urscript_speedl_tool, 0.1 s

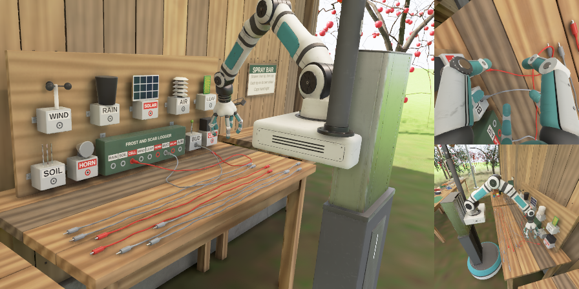R 61 369 1716, 9 96 26, -43 27 -86, 95, tips 0 -56 147, 54 -17 147, 33 45 147, -33 45 146, -54 -17 147. Base. Camera 514, 1 25 97, 100 -6 0

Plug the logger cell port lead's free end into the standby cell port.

speedl(in_tool([-0.072, -0.031, 0.100, 0.25, -0.17, -1.16]), a=5)
rq_move(129)
set_thumb([0.000, 0.038, 0.000])
set_index([-0.031, 0.019, 0.000])
set_middle([-0.021, -0.037, 0.000])
set_ring([0.021, -0.027, 0.000])
set_little([0.031, 0.009, 0.000])
set_base([0.000, 0.000, 0.00])
